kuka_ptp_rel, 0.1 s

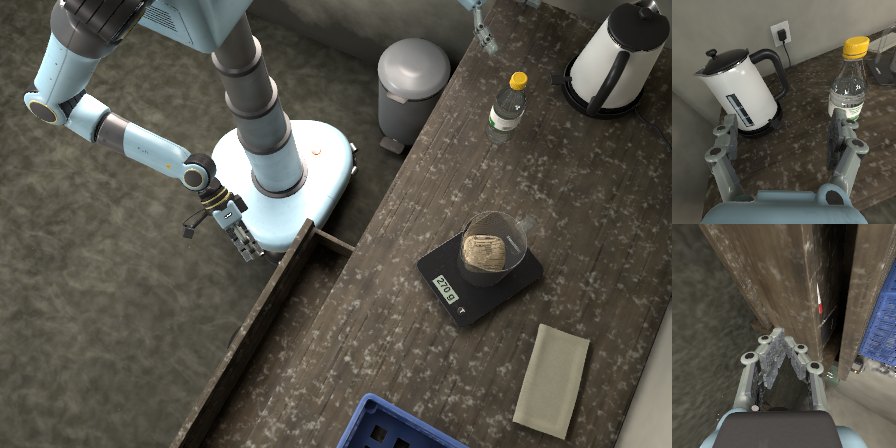R joints -41 18 112 -32 -35 -28, 270 -394 818, 68 -33 -65, 60 -26 76, 0. L joints 3 12 110 25 -39 150, 585 248 1056, 93 -21 -29, -29 -91 -28, 104. Torso joints 567. Camera 706 -618 2099, -22 28 -93, 87 48 -7

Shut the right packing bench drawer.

R: PTP_REL {A1 1.85, A2 -1.52, A3 -4.72, A4 -3.13, A5 2.90, A6 2.05}
